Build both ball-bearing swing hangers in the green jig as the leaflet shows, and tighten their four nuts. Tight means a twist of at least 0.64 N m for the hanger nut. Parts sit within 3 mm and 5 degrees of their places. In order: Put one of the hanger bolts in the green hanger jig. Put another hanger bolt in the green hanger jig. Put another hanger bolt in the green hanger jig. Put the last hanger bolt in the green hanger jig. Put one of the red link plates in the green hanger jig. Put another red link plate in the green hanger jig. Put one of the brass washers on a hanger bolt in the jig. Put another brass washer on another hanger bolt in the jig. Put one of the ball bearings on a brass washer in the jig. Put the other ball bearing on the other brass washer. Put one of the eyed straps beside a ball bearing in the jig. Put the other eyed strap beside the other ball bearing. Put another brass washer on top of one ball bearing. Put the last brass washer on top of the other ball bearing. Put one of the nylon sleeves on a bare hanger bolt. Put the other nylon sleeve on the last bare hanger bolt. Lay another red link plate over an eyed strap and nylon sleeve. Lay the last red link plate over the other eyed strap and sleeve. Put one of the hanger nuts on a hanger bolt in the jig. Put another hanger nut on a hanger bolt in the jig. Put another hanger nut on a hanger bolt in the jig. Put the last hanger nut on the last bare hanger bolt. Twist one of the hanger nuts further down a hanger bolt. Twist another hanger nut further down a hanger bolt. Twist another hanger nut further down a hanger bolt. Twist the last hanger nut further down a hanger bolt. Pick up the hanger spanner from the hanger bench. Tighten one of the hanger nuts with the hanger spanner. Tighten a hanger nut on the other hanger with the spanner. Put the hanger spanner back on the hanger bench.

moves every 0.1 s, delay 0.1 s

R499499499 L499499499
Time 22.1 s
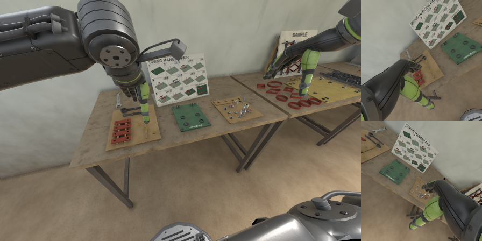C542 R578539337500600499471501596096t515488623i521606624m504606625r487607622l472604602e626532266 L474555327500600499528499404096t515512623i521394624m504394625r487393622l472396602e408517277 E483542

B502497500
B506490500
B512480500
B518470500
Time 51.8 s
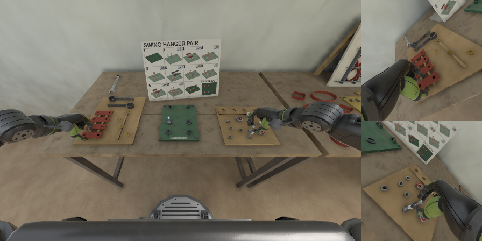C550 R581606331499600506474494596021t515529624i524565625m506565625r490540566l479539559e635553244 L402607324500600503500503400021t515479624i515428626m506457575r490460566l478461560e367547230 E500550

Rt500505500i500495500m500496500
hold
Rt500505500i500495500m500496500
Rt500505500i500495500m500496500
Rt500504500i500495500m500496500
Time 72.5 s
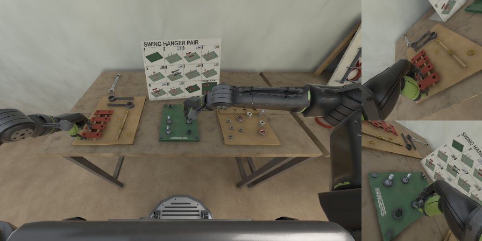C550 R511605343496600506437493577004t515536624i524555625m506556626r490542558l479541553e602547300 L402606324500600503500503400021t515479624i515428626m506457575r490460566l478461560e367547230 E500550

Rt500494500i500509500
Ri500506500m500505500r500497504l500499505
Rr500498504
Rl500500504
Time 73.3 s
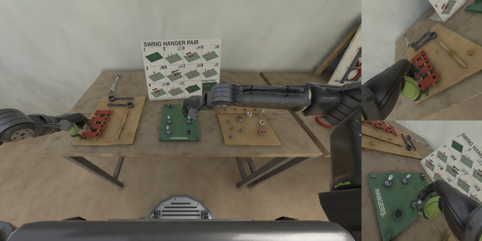C550 R511601343496600506437493577020t515529624i524564625m506565626r490540565l478539559e603544300 L402606324500600503500503400021t515479624i515428626m506457575r490460566l478461560e367547230 E500550

R532481503500504500500
R545487504500506500500e527493475
R552491504500507500500
R554494505499507500500
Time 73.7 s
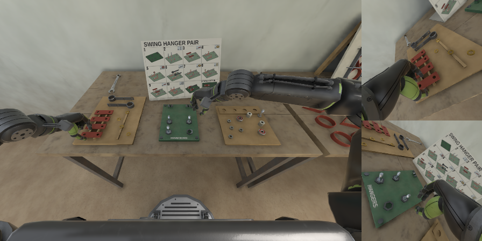C550 R529593345497600507443493582022t515528624i524565625m506566626r490540566l478539559e614542289 L402606324500600503500503400021t515479624i515428626m506457575r490460566l478461560e367547230 E500550

R554495506499507500500
R554496506500507500500
R554497505500508500500
R554499505500507500500e516502471
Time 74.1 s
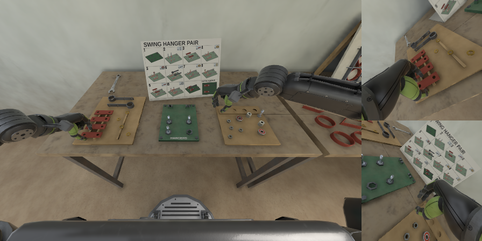C550 R552592348497600506453493588022t515528624i524565625m506566626r490540566l478539559e625544275 L402606324500600503500503400021t515479624i515428626m506457575r490460566l478461560e367547230 E500550

R554500506500507499500
R554501506500507499500
R554503505499507500500
R553503505500507500500
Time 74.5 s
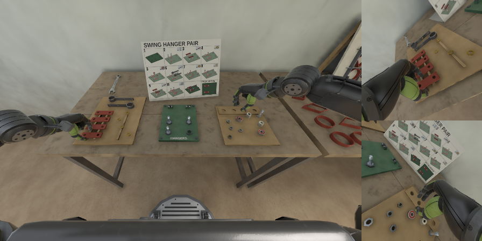C550 R572593350498600506461493592022t515528624i524565625m506566626r490540566l478539559e630547263 L402607324500600503500503400021t515479624i515428626m506457575r490460566l478461560e367547230 E500550

R553503506500507500500
R552504506500507500500
R548506505500507500500
R533510503500505500500
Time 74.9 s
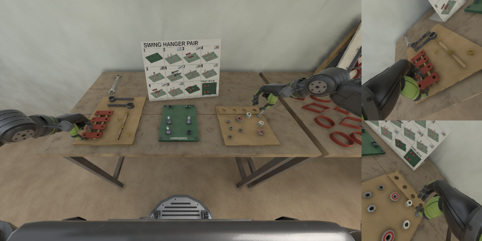C550 R595595353498600506471493595022t515528624i524565625m506566626r490540566l478539559e632549256 L402607324500600503500503400021t515479624i515428626m506457575r490460566l478461560e367547230 E500550

R518514502
R507510501500501499500
hold
hold
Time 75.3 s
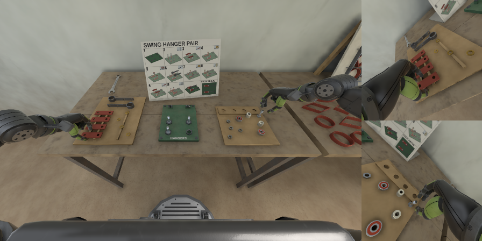C550 R603600354499600506474494596022t515528624i524565625m506566626r490540566l478539559e633550255 L402607324500600503500503400021t515479624i515428626m506457575r490460566l478461560e367547230 E500550

hold
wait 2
R499499500
R498499500
hold
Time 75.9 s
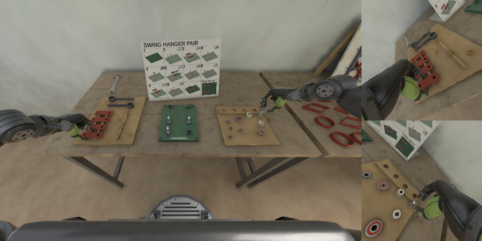C550 R602599354499600506474494596022t515528624i524565625m506566626r490540566l478539559e633550255 L402607324500600503500503400021t515479624i515428626m506457575r490460566l478461560e367547230 E500550

hold
hold
R497506501
R495513502
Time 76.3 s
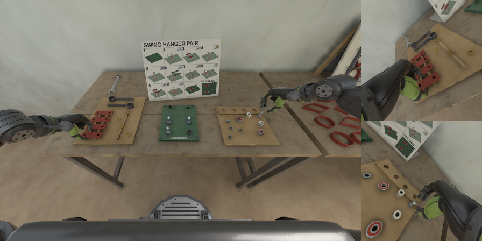C550 R601601354499600506474494596022t515528624i524565625m506566626r490540566l478539559e632550256 L402607324500600503500503400021t515479624i515428626m506457575r490460566l478461560e367547230 E500550

R496515501499500501500
R498513500
R500508500500500500500
hold
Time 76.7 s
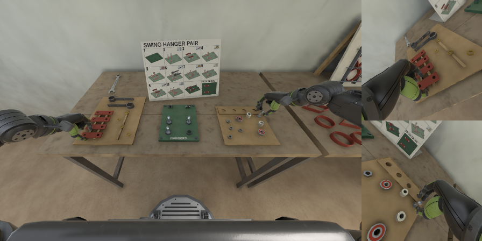C550 R601606354499600505474494596022t515528624i524565625m506566626r490540566l478539559e632551257 L402607324500600503500503400021t515479624i515428626m506457575r490460566l478461560e367547230 E500550

hold
R500499499t500505500i500495500m500494500
hold
Rt500505500i500495500m500494500
Rt500504500i500495500m500494499
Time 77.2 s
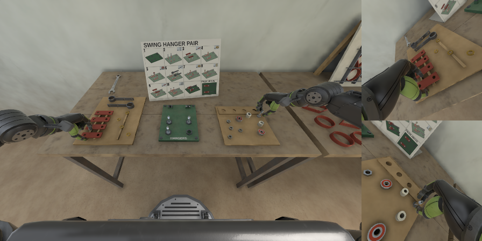C550 R601606354499600506474494596013t515533624i524561625m506560626r490540566l478539559e632551257 L402607324500600503500503400021t515479624i515428626m506457575r490460566l478461560e367547230 E500550

Rt500504500i500495500m500494500
Rt500504500i500495500m500494500
Rt500504500i500494500m500495500
Rt500505500i500494500m500495500
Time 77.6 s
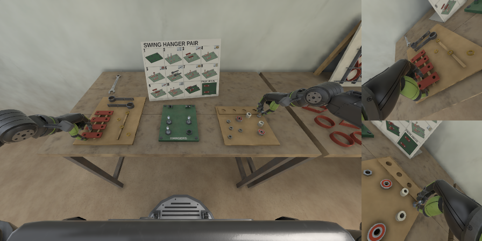C550 R601606354499600506474494596003t515536625i524555626m506554626r490540566l478539559e632551257 L402607324500600503500503400021t515479624i515428626m506457575r490460566l478461560e367547230 E500550

Rt500502499i499499499m500498499
Rt500507497i499498498m500497497r500501498l501500499
Rt500506497i499499498m500498497r500500497l501500497
Rt500507498i499497499m500496498
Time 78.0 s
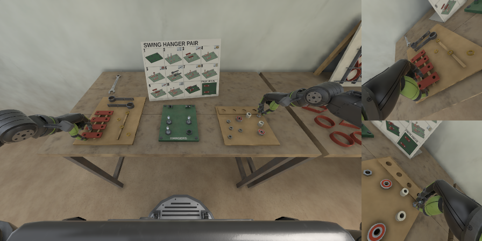C550 R601606354499600506474494596001t515538624i524554625m506553625r490540565l479539559e632551257 L402607324500600503500503400021t515479624i515428626m506457575r490460566l478461560e367547230 E500550

Ri499496499r500500497
Rr500500497l500500498
Rl500500498
R500496500r500501498
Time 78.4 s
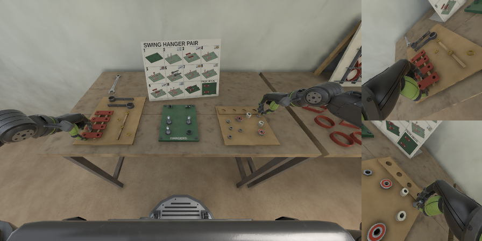C550 R601606354499600506474494596000t515538624i524554625m506552625r491540561l479540555e632551257 L402607324500600503500503400021t515479624i515428626m506457575r490460566l478461560e367547230 E500550

R498483500l500501498
R494470498
R478471493m500497499r499501498e499492499
R461480488e499492502
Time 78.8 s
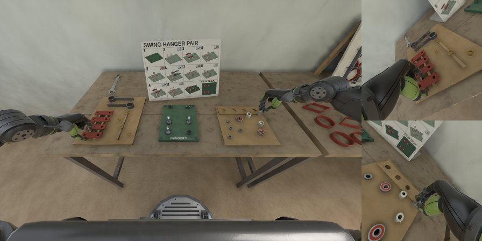C550 R596597353499600506474494596000t515538624i524554625m506552625r490541560l479541553e632549256 L402607324500600503500503400021t515479624i515428626m506457575r490460566l478461560e367547230 E500550

R453486487
R452489486500500500500t500508498m500496498r500501499
R451491486i499496499m500495498r500501499l500501499
R451492486t501509498r500501498
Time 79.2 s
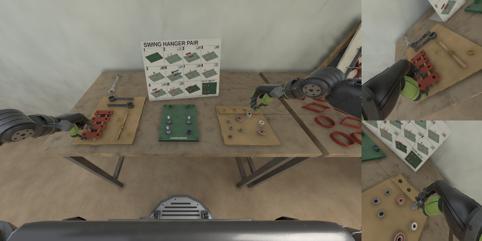C550 R578592348499600506474494596000t515538624i524554625m507553626r490542558l478541553e631546261 L402606324500600503500503400021t515479624i515428626m506457575r490460566l478461560e367547230 E500550

R452493486t500509497r500501498l500501498
R451494485i499495498e489490525
R451495485e486488528
R452496486e483489531
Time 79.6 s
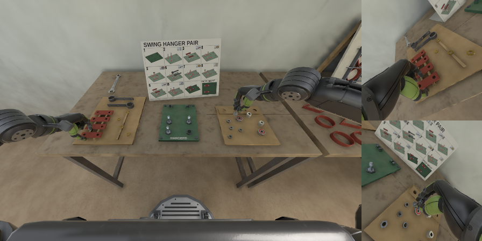C550 R557589341499600506474494596000t516539624i524554626m507552626r490543557l478542551e626543272 L402606324500600503500503400021t515479624i515428626m506457575r490460566l478461560e367548230 E500550

R451498486500499500500e478491535
R451498486e475492536
R452499486e469491537
R452500485e464490537
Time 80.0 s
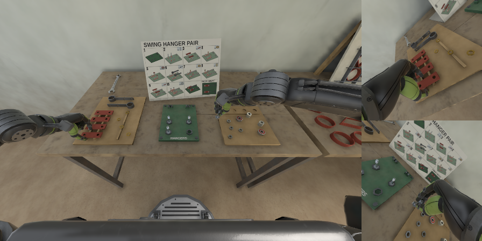C550 R533589334499600506473494596000t516538624i524554625m507552626r490543556l478542551e615538287 L402606324500600503500503400021t515479624i515428626m506457575r490460566l478461560e367547230 E500550

R451501485501500501500e460491536
R454502486t500508498i499497499e457494533
R464506489t500507498e464497525
R476511493t500506498m499496498l500500501e475502517
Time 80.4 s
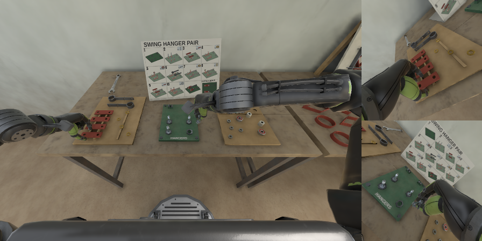C550 R515590329499600507473493596000t516538625i524554625m507552626r490543556l478542551e598536301 L402607324500600503500503400021t515479624i515428626m506457575r490460566l478461560e367548230 E500550

R490517496i499497499r500500501e485510510
R498520498l501499501e493514506
R501522499r500499501l501499501e498515504
R501520499e498511502
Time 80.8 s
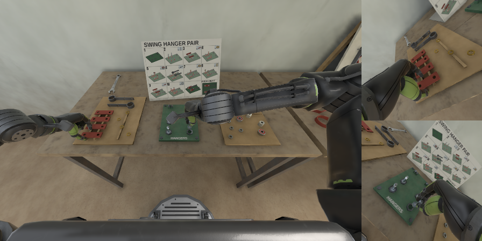C550 R510599328499600506473493596000t516538624i524554626m506552626r490542557l478541552e594541305 L402607324500600503500503400021t515479624i515428626m506457575r490460566l478461560e367547230 E500550

R501512499e497508502 Le501500498
Re498504501
hold
hold
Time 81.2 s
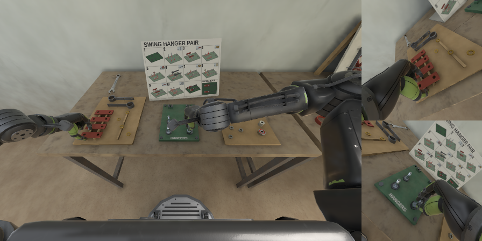C550 R510603327499600507473493596000t516538624i524554626m506552626r490542558l479541552e594543305 L402607324500600503500503400021t515479624i515428626m506457575r490460566l478461560e367547230 E500550

hold
hold
R502499500
hold
R502499499
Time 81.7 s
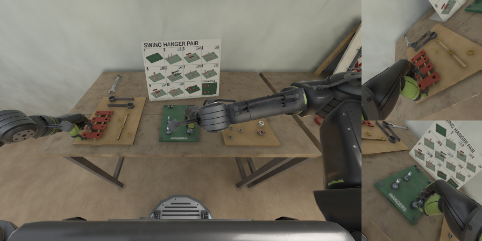C550 R511603328499600507473493596000t516538624i524554626m506552626r490542558l479541552e595543305 L402607324500600503500503400021t515479624i515428626m506457575r490460566l478461560e367547230 E500550

hold
hold
hold
R501501500500496499500
R501502501501493498500
